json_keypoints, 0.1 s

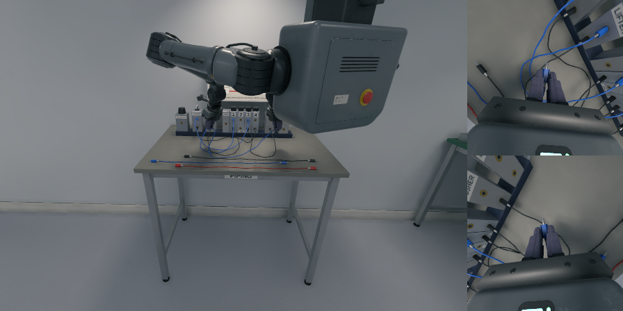R 415 -126 133, 28 -37 -89, -93 -35 -15, 13. L 561 211 131, 46 5 -89, 39 -91 15, 13. Base. Camera -524 539 504, 82 -36 -44, -39 -92 2
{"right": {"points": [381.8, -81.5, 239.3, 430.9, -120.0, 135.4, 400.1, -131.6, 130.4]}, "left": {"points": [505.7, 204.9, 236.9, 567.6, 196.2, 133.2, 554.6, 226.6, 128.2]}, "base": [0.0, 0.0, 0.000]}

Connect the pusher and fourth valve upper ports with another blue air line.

{"right": {"points": [396.8, -98.9, 244.6, 449.1, -130.6, 140.8, 431.7, -140.3, 137.0]}, "left": {"points": [505.3, 152.3, 242.4, 564.2, 135.9, 138.6, 559.3, 155.0, 134.7]}}
